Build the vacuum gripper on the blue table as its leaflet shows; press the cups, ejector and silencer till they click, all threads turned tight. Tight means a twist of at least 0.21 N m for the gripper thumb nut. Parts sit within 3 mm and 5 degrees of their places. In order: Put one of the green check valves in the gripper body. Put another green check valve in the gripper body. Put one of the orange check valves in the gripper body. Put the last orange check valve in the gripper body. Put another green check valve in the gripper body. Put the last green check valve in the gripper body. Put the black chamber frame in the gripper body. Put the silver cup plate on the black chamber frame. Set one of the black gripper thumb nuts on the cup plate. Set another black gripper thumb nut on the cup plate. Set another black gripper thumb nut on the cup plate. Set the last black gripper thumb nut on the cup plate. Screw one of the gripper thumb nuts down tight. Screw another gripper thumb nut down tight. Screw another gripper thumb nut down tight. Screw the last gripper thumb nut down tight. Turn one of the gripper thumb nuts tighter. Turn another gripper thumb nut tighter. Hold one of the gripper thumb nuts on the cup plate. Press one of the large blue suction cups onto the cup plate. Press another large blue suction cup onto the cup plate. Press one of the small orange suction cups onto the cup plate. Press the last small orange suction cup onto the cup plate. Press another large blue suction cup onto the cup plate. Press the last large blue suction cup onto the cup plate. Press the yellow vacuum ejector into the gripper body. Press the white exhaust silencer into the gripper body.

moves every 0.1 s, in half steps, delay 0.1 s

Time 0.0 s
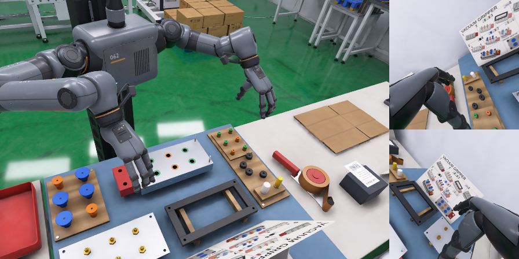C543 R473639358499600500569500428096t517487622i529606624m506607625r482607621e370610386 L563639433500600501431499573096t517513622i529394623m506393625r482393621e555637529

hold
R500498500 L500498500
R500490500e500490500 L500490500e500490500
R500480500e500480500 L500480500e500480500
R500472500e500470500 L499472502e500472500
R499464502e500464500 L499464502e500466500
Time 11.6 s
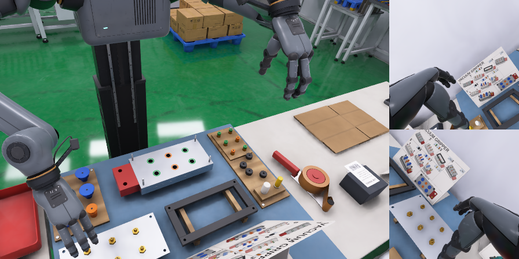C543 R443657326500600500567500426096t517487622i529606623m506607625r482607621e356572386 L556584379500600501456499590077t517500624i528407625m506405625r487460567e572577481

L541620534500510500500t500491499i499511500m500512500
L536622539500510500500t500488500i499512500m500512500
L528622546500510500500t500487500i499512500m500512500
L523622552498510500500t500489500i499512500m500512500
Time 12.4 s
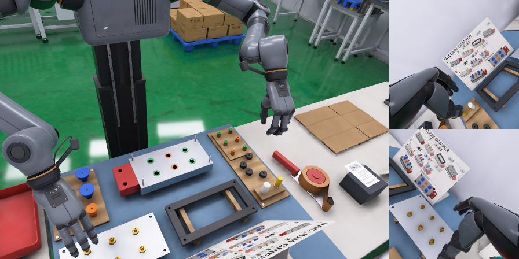C543 R443657326500600500567500426096t517487622i529606623m506607625r482607621e356572385 L568636400500600500471500596027t517476624i525433625m506431625r487460567e564588516

L488602588500512500500t500501500i500501500m500501500r500501500
L478594594500512500500t500499500i500501500m500501500r500500501
L471588598500510500500t501486496i500506498m500506497r500500499
L462578602500510500500t500498500i500499500m500501500r500499500
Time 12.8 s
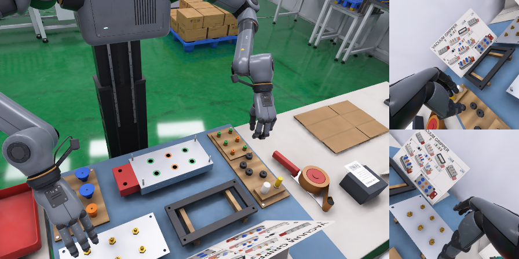C543 R443657326500600500567500426096t517487622i529606623m506607625r482607621e356572385 L565657420500600500480500598023t517474623i525435625m506434624r487460567e555587533

L457572605500512500500
L451564606500510500500t499506502
L449556603500510500500
L455544586502508500500
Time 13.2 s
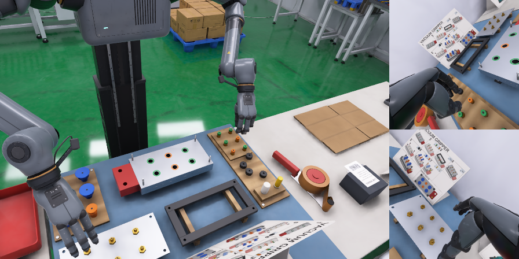C543 R443657326500600500567500426096t517487622i529606623m506607625r482607621e356572385 L555672442500600499487501599020t517471623i525435625m506435624r487459567e543583548

L467536562502506500500
L479544538
L489558520
L497550505
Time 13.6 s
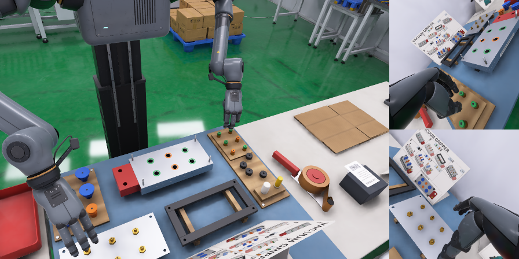C543 R443657326500600500567500426096t517487622i529606623m506607625r482607621e356572385 L548681455500600500491500600021t517472624i525435625m506435624r487459567e536586552

L500530502
L500512500
L500504500
L500502500
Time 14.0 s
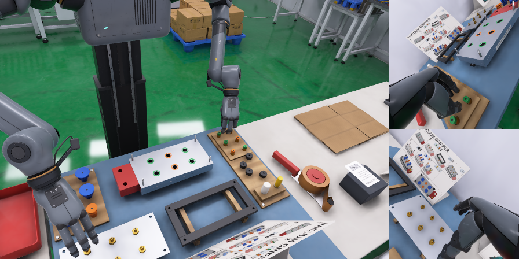C543 R443657326500600500567500426096t517487622i529606623m506607625r482607621e356572385 L548687455500600500491500600021t517472624i525435625m506435624r487459567e535588551

hold
hold
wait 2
L491512504
L484526507500500502500
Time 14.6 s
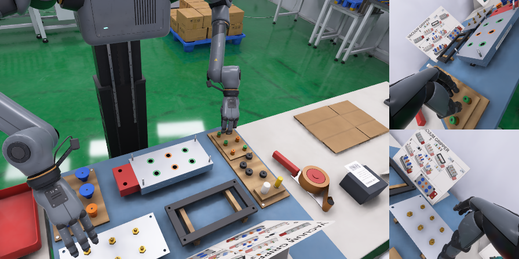C543 R443657326500600500567500426096t517487622i529606623m506607625r482607621e356572386 L548687455500600500491500600021t517472624i525435625m506435624r487459567e535589551

L483534504
L484532500t500497500i500503500m500502500
L490520500t500495500i500505500m500505500
L498508501t500495500
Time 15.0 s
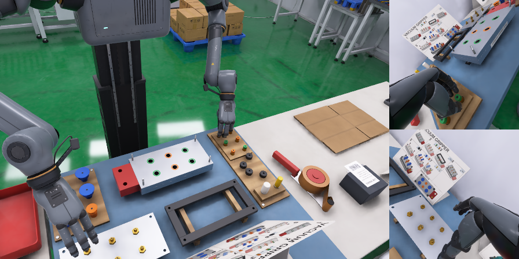C543 R443657326500600500567500426096t517487622i529606623m506607625r482607621e356572385 L544694456499600500491500600019t517471624i525436625m506436624r487459567e531594550

L500502500t500495500i500505500m500505500
Lt500496500i500505500m500505500
Lt500498500i500501500m500505500
Lt500497499i500502499m500501499
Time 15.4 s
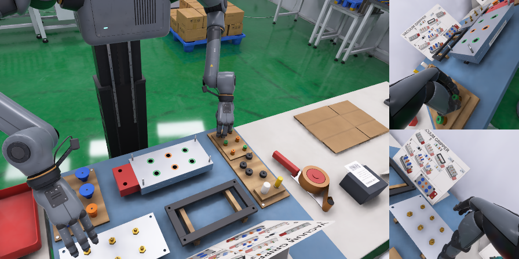C543 R443657326500600500567500426096t517487622i529606623m506607625r482607621e356572385 L544695456499600500491500600009t517467624i525441625m506441625r487459567e531594550

Lt501489497i500505498m500503498r500500498
Lt502485495i499508497m500505497r500500497
hold
Lr500500497
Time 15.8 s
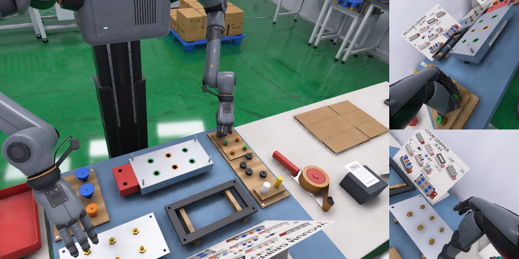C543 R443657326500600500567500426096t517487622i529606623m506607625r482607621e356572385 L544695456499600500491500600007t517465623i525441625m506441624r487459564e531594550

Lm500507497r500500497
Li499509497
L500496500t501487495r500500497
L500484500t501486495
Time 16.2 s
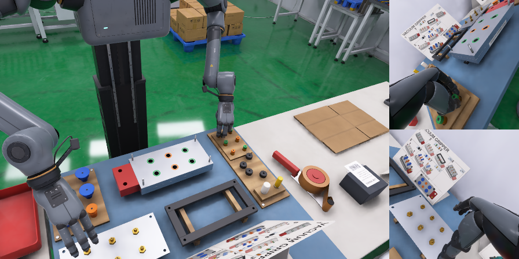C543 R443657326500600500567500426096t517487622i529606623m506607625r482607621e356572385 L544695456499600500491500600007t517465623i525441625m506442624r487459561e531594550

L498466500r500500497
L493438496r500499497
L482416488
L456416469
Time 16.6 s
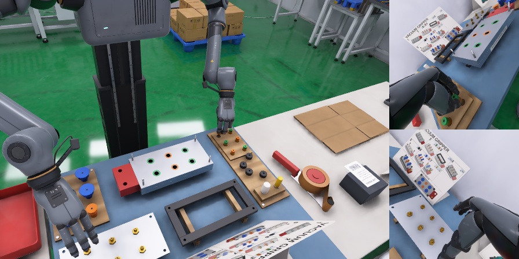C543 R443657326500600500567500426096t517487622i529606623m506607625r482607621e356572385 L543685455499600500491500600007t516465623i525441624m506442624r487459558e533587553

L431430451t503483495i499510497m500508497r500499499
L414454437t502485495i499509497m500507497
L403476430t503483494m500508496
L400490427t503482493i499511496
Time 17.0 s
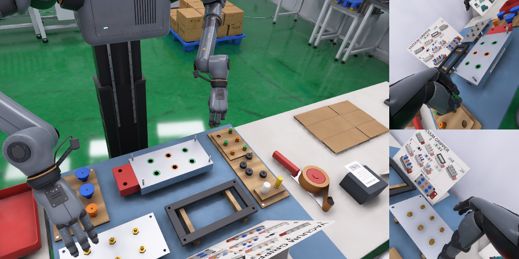C543 R443657326500600500567500426096t517487622i529606623m506607625r482607621e356572385 L528672444500600500491500600006t516465623i525441625m506442624r486458557e526597551

L400496427
L398500427m500508496
L398500427
L398500427e449568427
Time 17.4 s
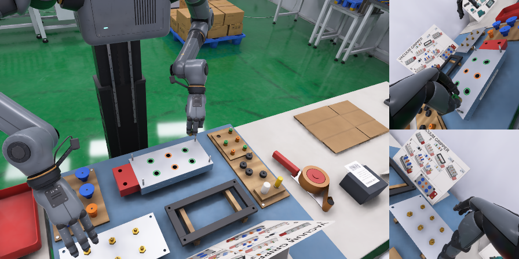C543 R443657326500600500567500426096t517487622i529606623m506607625r482607621e356572385 L506671428500600500491500600006t517464623i525441625m506442624r486457556e514615538

L398500427
L401506430
L409512434
L433524452
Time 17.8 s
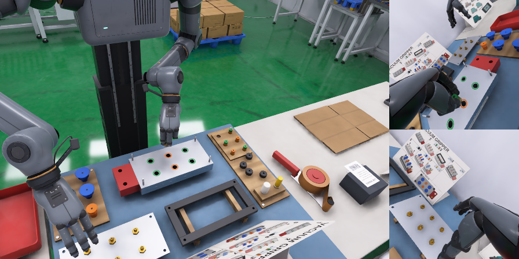C543 R443657326500600500567500426096t517487622i529606623m506607625r482607621e356572385 L484672413500600500491500600006t517464623i525441625m506442624r486457556e502626522

L459532472
L482528490
L497518497
L502508500
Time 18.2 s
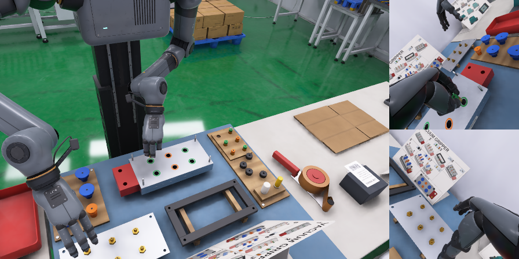C543 R443657326500600500567500426096t517487622i529606623m506607625r482607621e356572385 L476678407500600500491500600006t517464623i525441625m506442624r486457556e499628517

L502504500
hold
hold
hold
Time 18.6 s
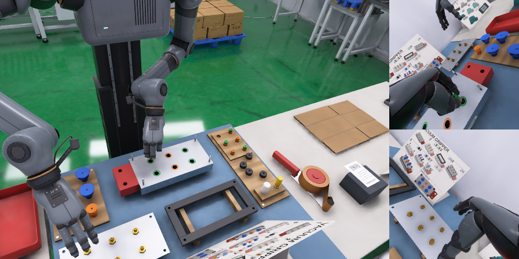C543 R443657326500600500567500426096t517487622i529606623m506607625r482607621e356572385 L477679407500600500491500600006t517464623i525441625m506442624r486457556e499628517

hold
hold
L500510500494500501500
L498522500490500500500
L500524500492500500500
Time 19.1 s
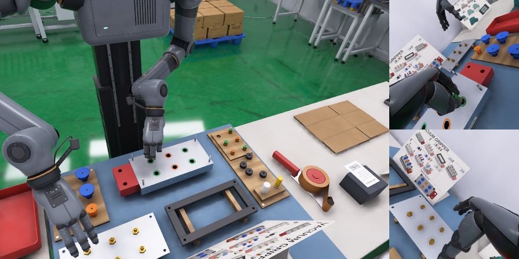C543 R443657326500600500567500426096t517487622i529606623m506607625r482607621e356572385 L476681407499600496491504600006t517464623i525441625m506442624r486457556e499628519

L500518502
L500510502
L500506500
hold
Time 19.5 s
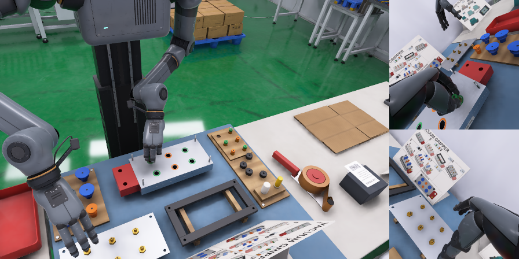C543 R443657326500600500567500426096t517487622i529606623m506607625r482607621e356572385 L476684407499600495491505599006t517464623i525441625m506442624r486457556e499627519

hold
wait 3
L500508500
L500516500
L500512500
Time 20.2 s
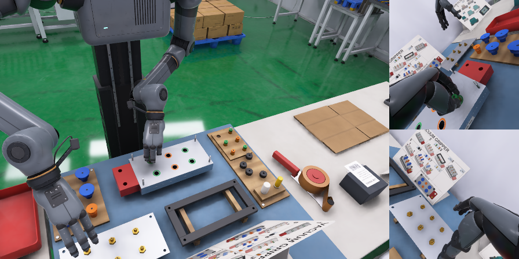C543 R443657326500600500567500426096t517487622i529606623m506607625r482607621e356572385 L476685407499600495491505599006t517464623i525441625m506442624r486457556e499628519

Lt501487496i499508497m500506497
Lt500495499i500503499m500502499
Lt500501500i500499500m500499500
Lt500501500i500499500m500499500
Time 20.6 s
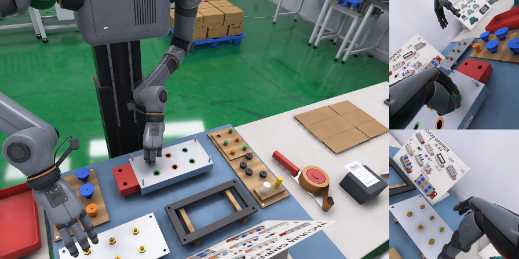C543 R443657326500600500567500426096t517487622i529606623m506607625r482607621e356572385 L476686407499600495491505599007t516465623i525441625m506442624r486457556e499628519

Lt500502500i500498500m500498500
Lt500502500i500498500m500498500
Lt500506500i501495500m500495500r500501502
Lt500507500i501495500m500494500r500501505
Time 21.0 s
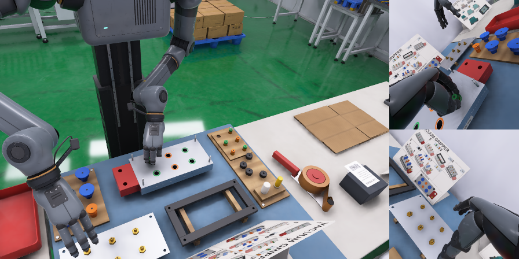C543 R443657326500600500567500426096t517487622i529606623m506607625r482607621e356572385 L476686407499600495491505599012t516467623i525438625m506439624r486457556e499628519

Lt501507500i500497500m500496500r500501505
Lt501506500r500501505
Lr500501505
Lr500501505
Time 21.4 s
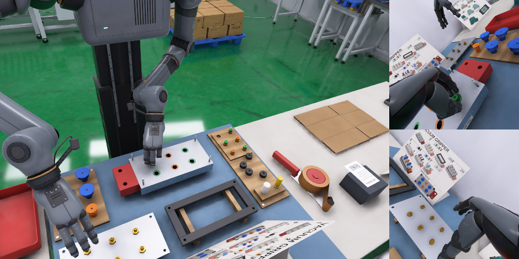C543 R443657326500600500567500426096t517487622i529606623m506607625r482607621e356572385 L476686407499600495491505599023t517474623i525434625m506434624r487459562e499628519

Lt500502501
Lt499501501
hold
L502498500t499500501
L502486500
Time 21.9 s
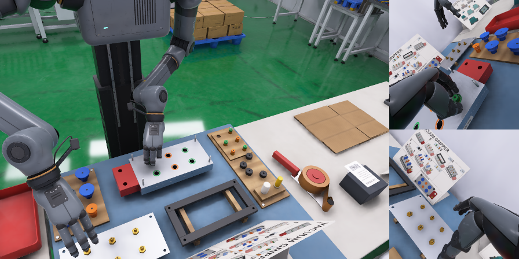C543 R443657326500600500567500426096t517487622i529606623m506607625r482607621e356572385 L476686407499600495491505599023t517474624i525434625m506434624r487460567e499628519

L504470501t500498500
L515456508
L535450518t500498499
L567462532502500499500
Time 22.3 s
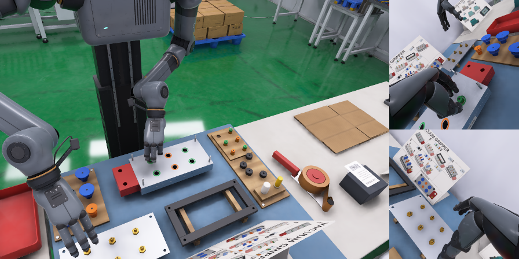C543 R443657326500600500567500426096t517487622i529606623m506607625r482607621e356572385 L479679408499600495491505599022t517473624i525434625m506434624r487460567e501626522

L594482546e565472546
L609494552502500500500
L615498553502500500500
L614500555
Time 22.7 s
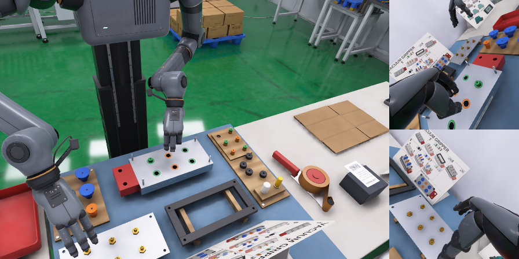C543 R443657326500600500567500426096t517487622i529606623m506607625r482607621e356572385 L499675418499600496491504600021t517472623i525434625m506434624r487460567e516619533

L611500552502500499500
L611500552
L612500555504500499500
L613504555
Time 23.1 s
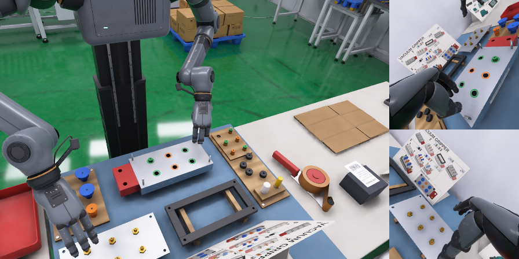C543 R443657326500600500567500426096t517487622i529606623m506607625r482607621e356572385 L523675429500600497492503600021t517472623i525434625m506434624r487460567e530604542

L611510552
L606524549
L592538544502500499500
L561546529
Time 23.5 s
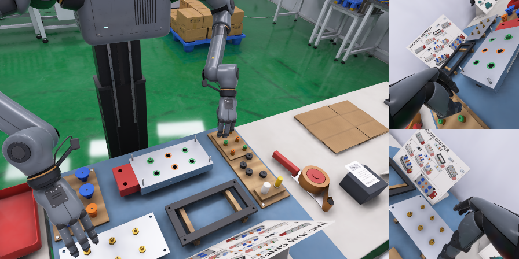C543 R443657326500600500567500426096t517487622i529606623m506607625r482607621e356572385 L547678441500600499492501600021t517472623i525434625m506434624r487460567e541591545

L532546514
L509536506
L500520502
L500508500
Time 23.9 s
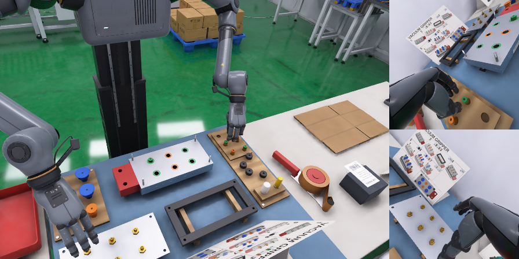C543 R443657326500600500567500426096t517487622i529606623m506607625r482607621e356572386 L553687444500600499492501600021t517472623i525434625m506434624r487460567e542593543

hold
L500502500
hold
hold
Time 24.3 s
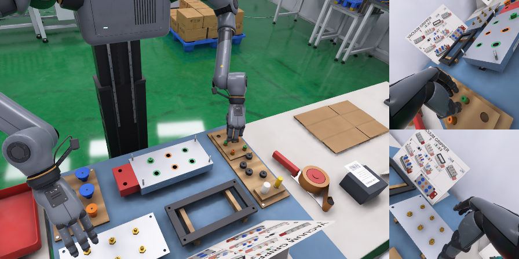C543 R443657326500600500567500426096t517487622i529606623m506607625r482607621e356572386 L553688444500600499492501600021t517472623i525434625m506434624r487460567e542593543

hold
hold
L494512501
L490526500
L490532500502498500500
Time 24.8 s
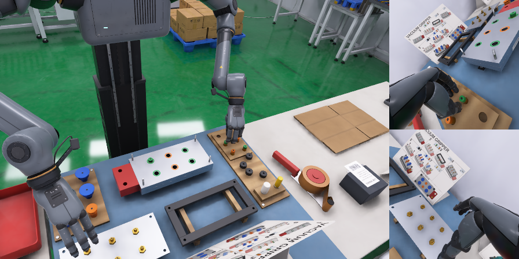C543 R443657326500600500567500426096t517487622i529606623m506607625r482607621e356572385 L552690444500600500492500600021t517472623i525434625m506434624r487460567e540596543

L490528500t500498500i500504500m500503500
L494518501t500496500i499506500m500505500
L498510501
Lt500496500i499506499m500505500
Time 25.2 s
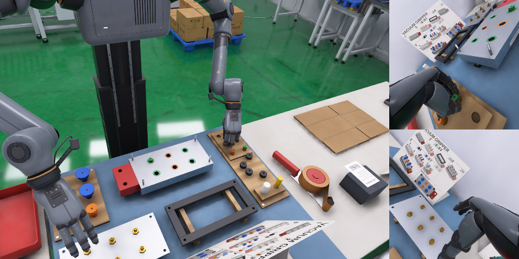C543 R443657326500600500567500426096t517487622i529606623m506607625r482607621e356572385 L551695444500600500491500600014t517469623i525439625m506438625r487460567e538599542

Lt500496500i499506499m500505500
Li499506500m500505500
Lt501500500i500501500m500501500
Lt501492498i500503499m500503498r500500499
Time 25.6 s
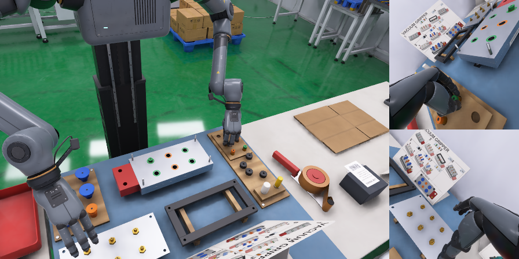C543 R443657326500600500567500426096t517487622i529606623m506607625r482607621e356572385 L551695444500600500491500600009t517469624i524443625m506442625r487460567e538599542

Lt502485495i500506497m500506497r500500497
Lt502480493i499509496m500508496
Lm500508496r500500497
Li499510496m500510496r500500497
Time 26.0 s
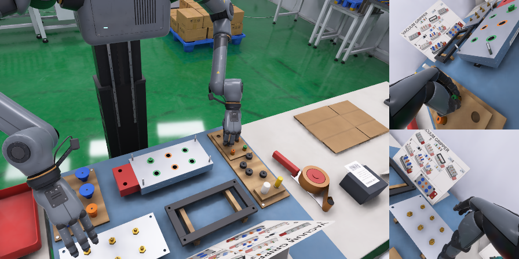C543 R443657326500600500567500426096t517487622i529606623m506607625r482607621e356572386 L551695444500600500491500600006t517465623i524443624m506442624r487460564e538599542

Lr500500497
L500496500r500500497
L500484500r500500497
L498466500t501488497i499507498m500507497
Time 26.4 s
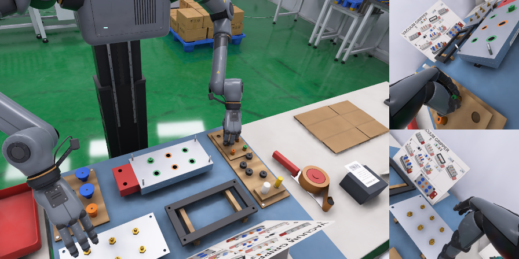C543 R443657326500600500567500426096t517487622i529606623m506607625r482607621e356572385 L551693444500600500491500600006t517466623i524443624m506442625r487460560e538598542

L493438496r500499498
L481414485r500499498
L456414469t501486495
L431430451t501484495i499508497m500508496r500499499
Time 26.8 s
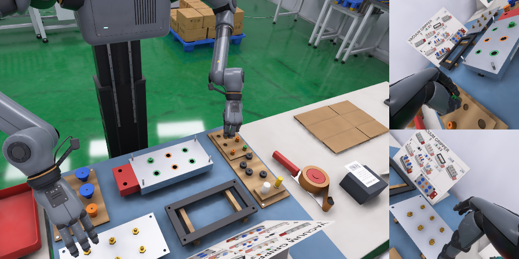C543 R443657326500600500567500426096t517487622i529606623m506607625r482607621e356572385 L546678440500600500491500600007t517466623i524443625m506442625r487459557e540593545

L414454435t502482493i499509496m500509495
L406476427i499510496m500510495r500499499
L401490424r500499499
R500500500 L399496423e464582434
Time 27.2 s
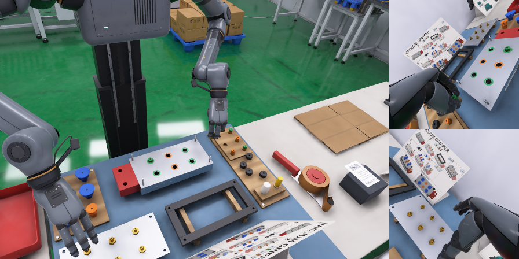C543 R443657326500600500567500426096t517487622i529606623m506607625r482607621e356572385 L526671425500600501491499600006t517466623i524444624m506442624r486458556e533608537

L398498425
L398500425
L398500425
L398500425
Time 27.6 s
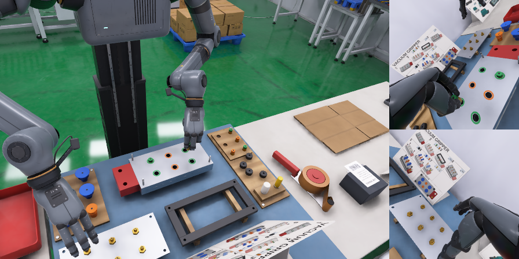C543 R443657326500600500567500426096t517487622i529606623m506607625r482607621e356572386 L504671409500600501491499600006t517466623i524444624m506442624r486457556e523623520

L402504428
L409512432
L434524450
L461534473
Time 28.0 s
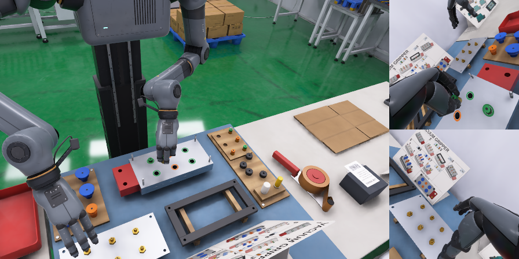C543 R443657326500600500567500426096t517487622i529606623m506607625r482607621e356572386 L486674395501600501491499600006t517466623i524444624m506442624r486457556e512630504

L482530490
L497516497498500501500
L502508500t501485495i499508497m500508496
Lt501488497i500507498m500507497
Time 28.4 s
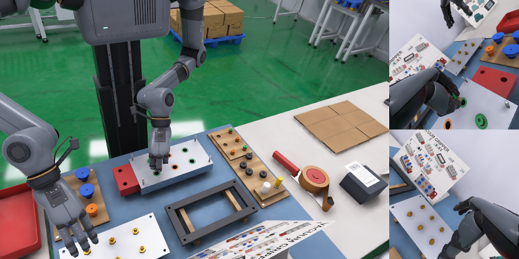C543 R443657326500600500567500426096t517487622i529606623m506607625r482607621e356572386 L483678394500600500491500600006t517466623i524444624m506442624r486457556e511631502

L500502500
hold
hold
hold
hold
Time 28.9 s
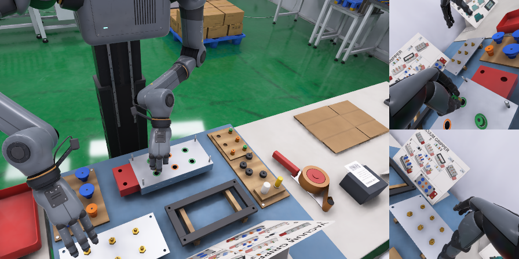C543 R443657326500600500567500426096t517487622i529606623m506607625r482607621e356572385 L483679393500600500491500600007t516466624i524444625m506442625r486457556e511631502

L498508500503500495500
L497516497505500489500
L497518495504500491500
L497518497503500495500
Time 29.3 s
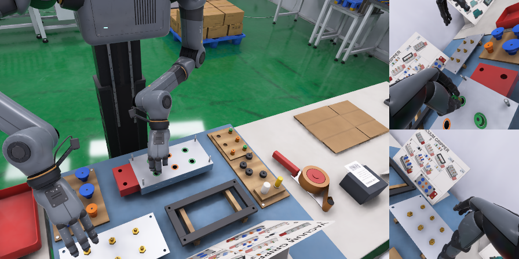C543 R443657326500600500567500426096t517487622i529606623m506607625r482607621e356572385 L483682393505600503491498600007t516466624i524444625m506442625r486457556e510631500

L498514500
L500508502
L501504502
hold
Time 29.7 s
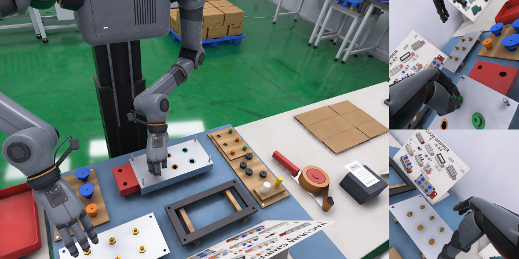C543 R443657326500600500567500426096t517487622i529606623m506607625r482607621e356572386 L483684393506600503491497600007t516466624i524444625m506442625r486457556e509631500

L500502500
hold
hold
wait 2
L500506500
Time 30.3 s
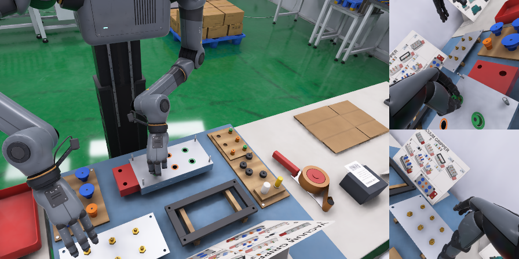C543 R443657326500600500567500426096t517487622i529606623m506607625r482607621e356572386 L483684393506600503491497600007t516466624i524444625m506442625r486457556e509631500

L500512500
L500510500
Lt502490497i500505498m500505498
Lt500497499i500502499m500502499
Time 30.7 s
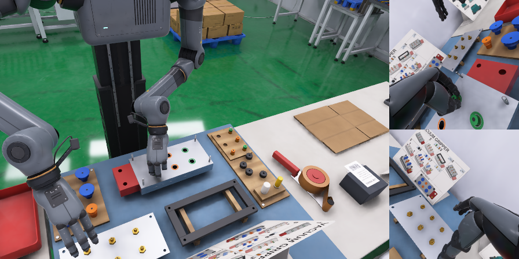C543 R443657326500600500567500426096t517487622i529606623m506607625r482607621e356572386 L483686393506600503491497600007t516466624i524444625m506442625r486457556e509631499

Lt500501500i500499500m500499500
Lt500501500i500499500m500499500
Lt500502500i500498500m500498500
Lt500502500i500498500m500498500
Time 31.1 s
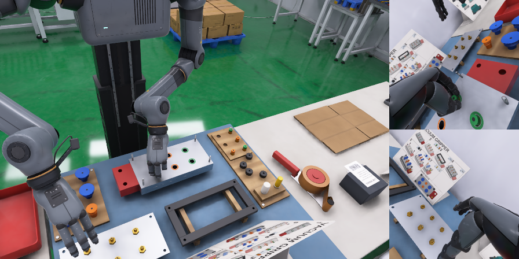C543 R443657326500600500567500426096t517487622i529606623m506607625r482607621e356572386 L483686393506600503491497600011t516469624i524442625m506440625r486457556e509631499

Lt500505500i501492500m500494500r500501502
Lr500501505
Lt500502500r500502508
Li500498500r500502507
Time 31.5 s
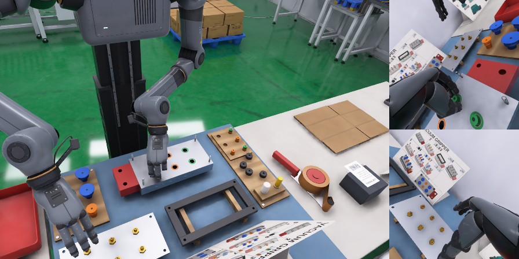C543 R443657326500600500567500426096t517487622i529606623m506607625r482607621e356572386 L483686393506600503491497600021t516473624i525435625m506435625r487459561e509631499

Lr500501505
Lr500500503
hold
hold
L500484500e508500500
